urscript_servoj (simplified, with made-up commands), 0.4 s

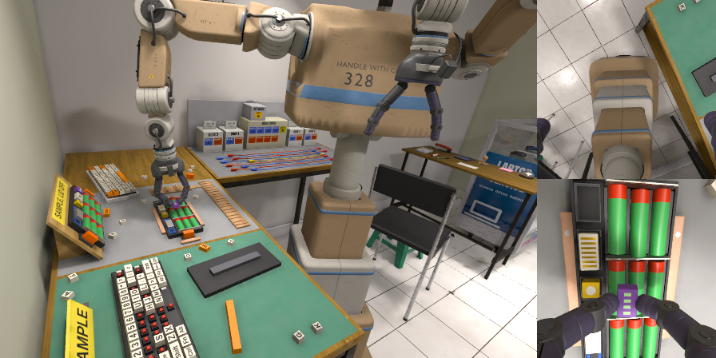R joints 33 98 -110 104 -16 1 -26, 32 -543 58, -6 13 -99, -41 90 15, 12, tips 0 -14 146, 0 15 147. L joints 120 -13 -91 90 -81 29 -75, 283 -27 380, 0 0 -100, 0 -100 0, 126, tips 0 75 146, 0 -74 147. Torso joints 638. Base. Camera 827 -379 482, -91 14 -38, 10 99 11
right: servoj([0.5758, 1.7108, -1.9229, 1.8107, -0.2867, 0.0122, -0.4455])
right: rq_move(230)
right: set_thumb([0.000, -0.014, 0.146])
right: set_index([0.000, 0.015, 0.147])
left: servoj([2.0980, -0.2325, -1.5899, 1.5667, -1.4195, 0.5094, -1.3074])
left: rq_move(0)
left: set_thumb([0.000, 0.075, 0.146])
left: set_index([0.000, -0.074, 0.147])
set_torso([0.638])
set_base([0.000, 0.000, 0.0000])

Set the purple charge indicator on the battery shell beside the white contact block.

right: servoj([0.4714, 1.6603, -2.0963, 1.5260, -0.0113, 0.2554, -0.4848])
right: rq_move(255)
right: set_thumb([0.000, -0.005, 0.142])
right: set_index([0.000, 0.001, 0.141])
left: servoj([2.0979, -0.2319, -1.5908, 1.5661, -1.4195, 0.5096, -1.3089])
set_base([0.000, 0.000, -0.0003])
